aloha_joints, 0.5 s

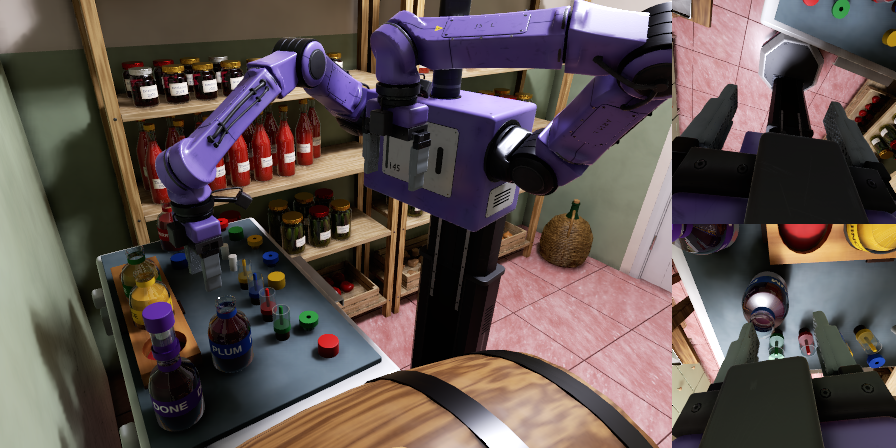R joints 128 -13 10 64 21 -75 40, 608 -86 1060, 0 0 -100, -3 -100 0, 60. L joints 155 39 65 122 -7 -103 101, 321 102 1238, 0 0 -100, 0 -100 0, 94. Torso joints 823. Base. Camera 869 583 1522, -58 -67 -47, -75 66 0
[2.706, 0.683, 1.131, 2.130, -0.120, -1.792, 1.762, 1.00, 2.241, -0.228, 0.183, 1.111, 0.360, -1.308, 0.694, 0.64, 0.823, 0.000, 0.000, 0.000]

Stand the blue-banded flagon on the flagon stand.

[2.707, 0.684, 1.132, 2.131, -0.119, -1.792, 1.763, 1.00, 2.222, -0.229, 0.300, 1.142, 0.227, -1.255, 0.768, 0.64, 0.823, 0.000, 0.000, 0.000]
